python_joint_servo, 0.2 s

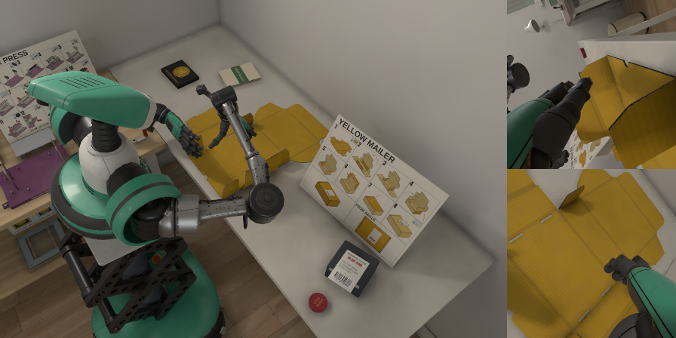R joints 90 30 -67 113 78 -104 64, 405 -27 999, -40 -10 -91, 89 21 -41, 96, tips 15 -37 106, 21 130 107, 4 130 108, -12 131 104, -31 125 83. L joints -31 71 11 137 126 -24 -151, 394 137 903, 85 -40 -35, 43 90 1, 29, tips 56 -104 74, 27 -143 97, 4 -153 102, -18 -145 98, -40 -123 85. Torso joints 222. Base. Camera -62 -837 2061, 35 50 -79, 81 -58 -1
right.servo_j([1.571, 0.531, -1.177, 1.971, 1.363, -1.821, 1.118])
right.gripper.move(0.096)
right.move_thumb(0.015, -0.037, 0.106)
right.move_index(0.021, 0.130, 0.107)
right.move_middle(0.004, 0.130, 0.108)
right.move_ring(-0.012, 0.131, 0.104)
right.move_little(-0.031, 0.125, 0.083)
left.servo_j([-0.534, 1.234, 0.187, 2.387, 2.199, -0.421, -2.644])
left.gripper.move(0.029)
left.move_thumb(0.056, -0.104, 0.074)
left.move_index(0.027, -0.143, 0.097)
left.move_middle(0.004, -0.153, 0.102)
left.move_ring(-0.018, -0.145, 0.098)
left.move_little(-0.040, -0.123, 0.085)
torso.move(0.222)
base.move(0.000, 0.000, 0.000)

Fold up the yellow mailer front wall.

right.servo_j([1.574, 0.531, -1.175, 1.972, 1.365, -1.824, 1.119])
right.move_little(-0.031, 0.125, 0.084)
left.servo_j([-0.576, 1.242, 0.226, 2.394, 2.186, -0.404, -2.629])
left.move_index(0.027, -0.144, 0.096)
left.move_middle(0.004, -0.153, 0.103)
torso.move(0.221)
